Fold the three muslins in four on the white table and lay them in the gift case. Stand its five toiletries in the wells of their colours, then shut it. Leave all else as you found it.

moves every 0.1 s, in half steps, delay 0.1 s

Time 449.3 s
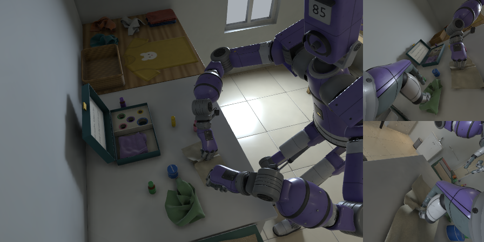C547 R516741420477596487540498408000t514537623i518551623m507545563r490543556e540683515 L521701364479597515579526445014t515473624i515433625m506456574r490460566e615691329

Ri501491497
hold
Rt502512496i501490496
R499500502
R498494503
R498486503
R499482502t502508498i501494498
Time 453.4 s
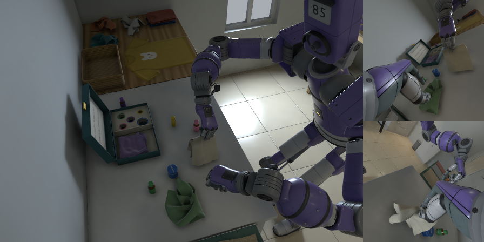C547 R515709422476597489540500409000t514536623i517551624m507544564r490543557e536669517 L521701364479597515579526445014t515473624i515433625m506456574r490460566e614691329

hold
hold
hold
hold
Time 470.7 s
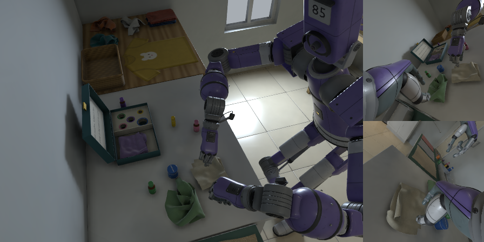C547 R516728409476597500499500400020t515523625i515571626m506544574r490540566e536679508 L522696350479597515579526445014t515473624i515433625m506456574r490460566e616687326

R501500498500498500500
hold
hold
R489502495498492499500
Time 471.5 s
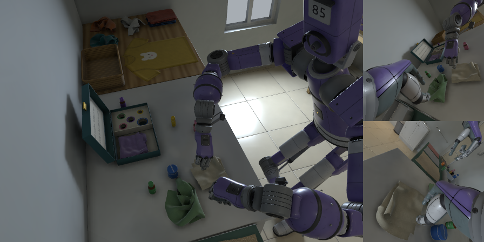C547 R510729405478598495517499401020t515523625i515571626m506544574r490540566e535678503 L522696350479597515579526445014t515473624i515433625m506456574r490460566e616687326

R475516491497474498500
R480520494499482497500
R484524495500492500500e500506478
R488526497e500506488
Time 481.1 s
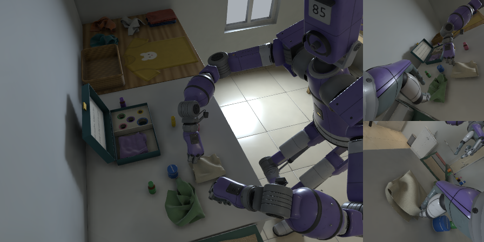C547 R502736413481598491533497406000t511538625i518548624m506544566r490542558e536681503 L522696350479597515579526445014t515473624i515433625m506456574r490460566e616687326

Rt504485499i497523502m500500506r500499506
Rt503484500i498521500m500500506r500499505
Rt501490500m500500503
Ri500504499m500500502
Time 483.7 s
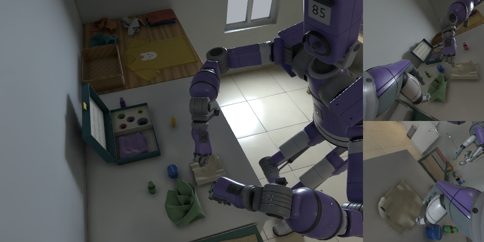C547 R509726407474597499527506404021t515521624i515572625m506544574r490540566e533674501 L522696350479597515579526445014t515473624i515433625m506456574r490460566e616687326

hold
hold
hold
R504500500 B502500500
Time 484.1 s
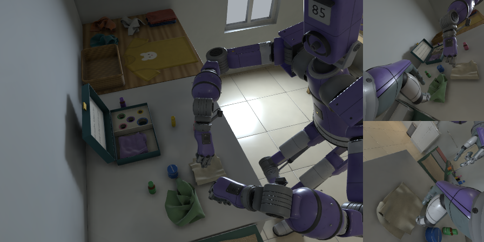C547 R510726406473596499526507404021t515521624i515572625m506544574r490540566e533674500 L522696350479597515579526445014t515473624i515433625m506456574r490460566e616687326

R512500503 B505500500
R516502505 B508500500
R517502506 B511500500
R522500507 B513500500
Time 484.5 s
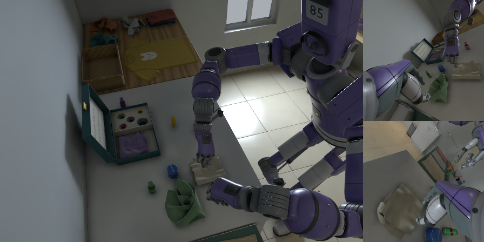C547 R511726407473596499526507404021t515521624i515572625m506544574r490540566e531674501 L520696349479597515579526445014t515473624i515433625m506456574r490460566e614687326

R524500506 B513500500
R524500506 B512500500
R520500506 B511500500
R516500505 B509500500
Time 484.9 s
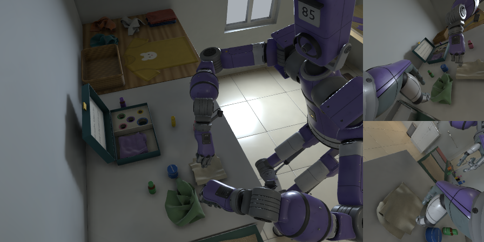C547 R511726406473596499526507404021t515521624i515572625m506544574r490540566e527674502 L514696348479597515579526445014t515473624i515433625m506456574r490460566e609687324

R511500502 B505500500
hold
hold
hold
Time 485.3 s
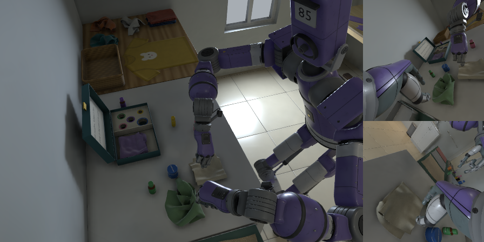C547 R510726406473596499526507404021t515521624i515572625m506544574r490540566e524674502 L512696347479597515579526445014t515473624i515433625m506456574r490460566e606687324

hold
R510510488503500499500
R522516474506500502500
R526520467508500503500
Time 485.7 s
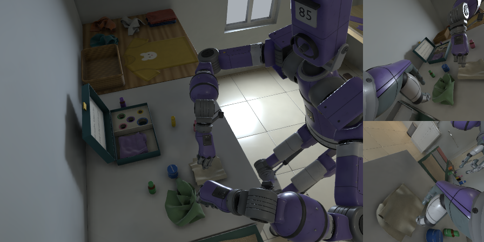C547 R512727405473596501527508404021t515521624i515572625m506544574r490540566e524675501 L512696347479597515579526445014t515473624i515433625m506456574r490460566e607687324

R525520469508500503500
R528520468506500502500
R526518471506500502500
R515512484
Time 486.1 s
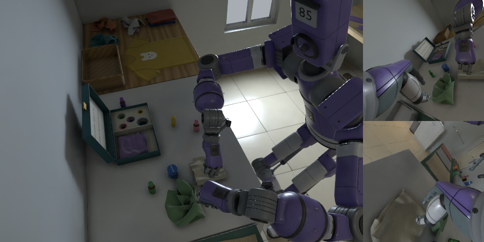C547 R518731398472596506526514404021t515521624i515572625m506544574r490540566e523677492 L512696347479597515579526445014t515473624i515433625m506456574r490460566e607687324

hold
R500500500
hold
hold
R502508497
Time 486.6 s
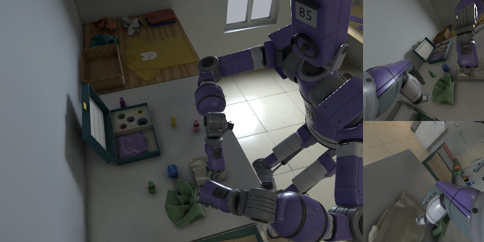C547 R519732396471596507526515405021t515521624i515572625m506544574r490540566e523677489 L513696347479597515579526445014t515473624i515433625m506456574r490460566e607687324

R503518495
R505522496
R504520498
R503518499
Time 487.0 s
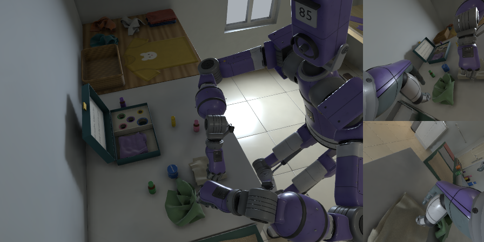C547 R520736396471596507526515405021t515521624i515572625m506544574r490540566e524679488 L513696347479597515579526445014t515473624i515433625m506456574r490460566e607687324

R501516498
R501514498
R500514500
R500512500
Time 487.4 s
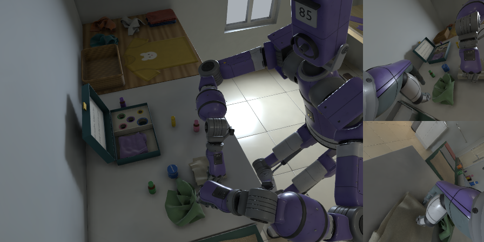C547 R520739395471596507526515405021t515521624i515572625m506544574r490540566e525681488 L513696347479597515579526445014t515473624i515433625m506456574r490460566e607687324

R500512500
hold
Ri500503501
hold
Ri500504501
Rt500504500i500501501
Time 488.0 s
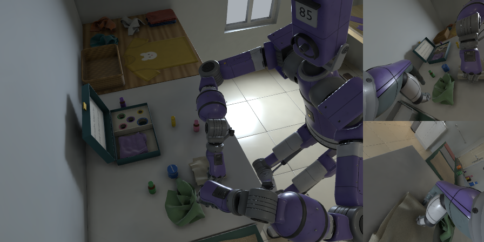C547 R520740395471596506526514405021t515521624i515570625m506544574r490540566e525682488 L513696347479597515579526445014t515473624i515433625m506456574r490460566e607687324

Rt500506500i500497501
hold
Rt500505500i500496500
Rt500504500i501494500
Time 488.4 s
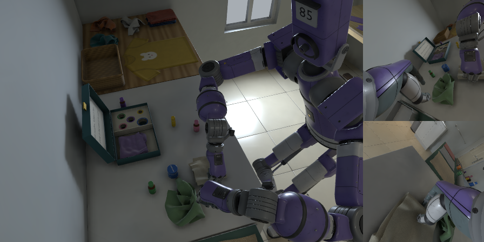C547 R521740395471596505527513405014t515527624i515568626m506544574r490540566e525682488 L513696347479597515579526445014t515473624i515433625m506456574r490460566e607687324

Rt500504500
Rt500504500i501494500
Rt500504500i501494500
Rt500504500i501494500
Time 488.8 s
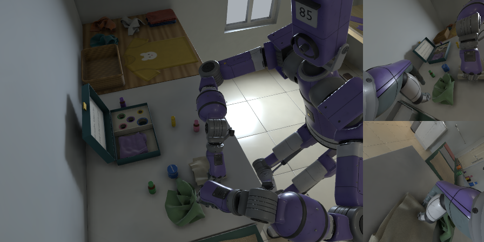C547 R520740395471596505526513404007t515532624i515563626m506544574r490540566e525682488 L513696347479597515579526445014t515473624i515433625m506456574r490460566e607687324

Rt500504500i501493500
Rt500505500i501493500
Rt500505500i501492499
Rt499505500i501492499
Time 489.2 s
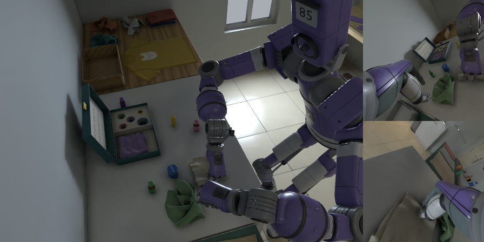C547 R520740395471596506526514405000t515537625i516557627m506544574r490540566e525682488 L513696347479597515579526445014t515473624i515433625m506456574r490460566e607687324

Rt499505500i501493499
Rt500507499i501493498
Rt500507499i500496499
Rt501509497i502492497m500500499
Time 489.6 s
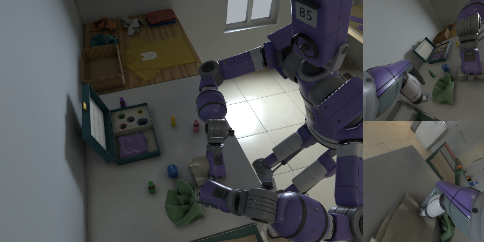C547 R520740395471596506526514405000t515538626i516554626m506544574r490540566e525682488 L513696347479597515579526445014t515473624i515433625m506456574r490460566e607687324

Rt501514495i502487495m500500497r500501498
Rt502517494i503482494r500500497
Rm500500497r500500497
Rm500500497r500500497
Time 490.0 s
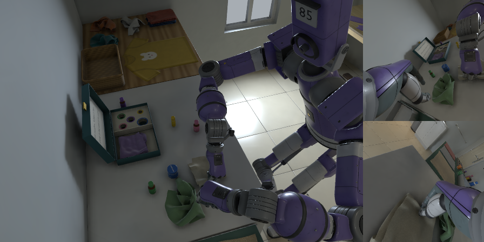C547 R520740395471596506526514405000t514539625i516554626m506544572r490540563e525682488 L513696347479597515579526445014t515473624i515433625m506456574r490460566e607687324

Rm500500497r500500497
Rm500500497r500500497
Rm500500497r500501497
Rm500500497r500501497
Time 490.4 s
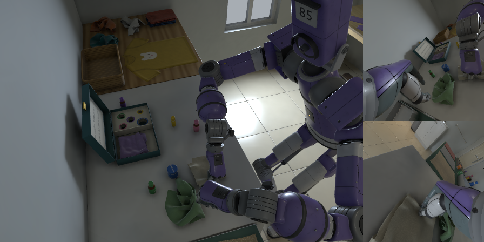C547 R520740395471596506526514405000t515539625i516553626m506544568r490540559e525682488 L513696347479597515579526445014t515473624i515433625m506456574r490460566e607687324

Rm500500497
Rm500500497r500501498
Rm500501498
Rm500501498r500501499
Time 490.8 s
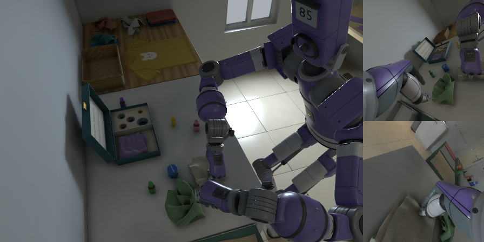C547 R520740395471596506526514405000t515539625i516553626m506544564r490542556e525682488 L513696347479597515579526445014t515473624i515433625m506456574r490460566e607687324

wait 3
R500502504t502514495i503486495m500500501r500500501
R500496504t501500498i500500499m500499505r500499504
R499494502t500486499i498515500m500499506r500497507
R498492499t500481499i498521499m500498508r500498507
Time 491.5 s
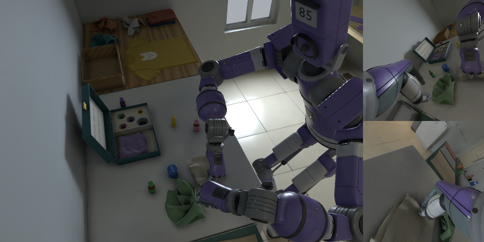C547 R520740395471596507526515405000t515538625i517554626m506544566r490542559e525682488 L512696347479597515579526445014t515473624i515433625m506456574r490460566e607687324

R500494500t500482500i499519499m500500507r500499506
R500496500t500491500i500509500m500500505
R499496502498500499500
R499494502496500500500e498494506
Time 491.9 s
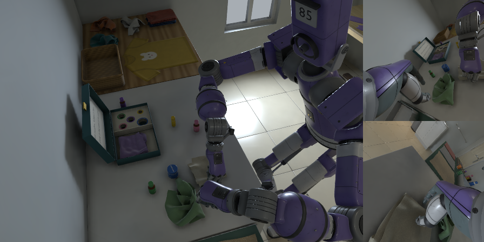C547 R520738395471596507526515405025t515519624i516575626m506543574r490540566e525681488 L513696347479597515579526445014t515473624i515433625m506456574r490460566e607687324

R501494503492500497500t500501500
R500492504489500498500t500501500
R497490505488500497500
R497492505488500497500
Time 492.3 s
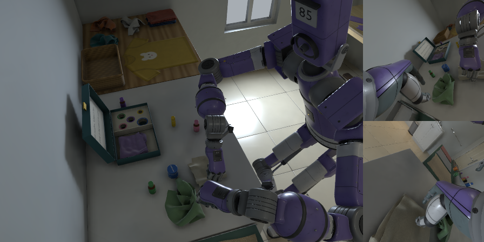C547 R520737396473596500526508404025t515520624i516575626m506543574r490540566e525681491 L513696347479597515579526445014t515473624i515433625m506456574r490460566e607687324

R501496503
hold
hold
hold
R499506502
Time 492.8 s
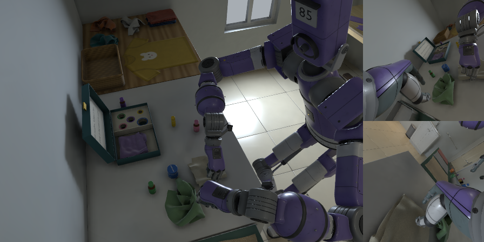C547 R520736396474596496527504404025t515520624i516575626m506543574r490540566e525682494 L513696347479597515579526445014t515473624i515433625m506456574r490460566e607687324

R499510502
R499512502
R499514502
R500514504
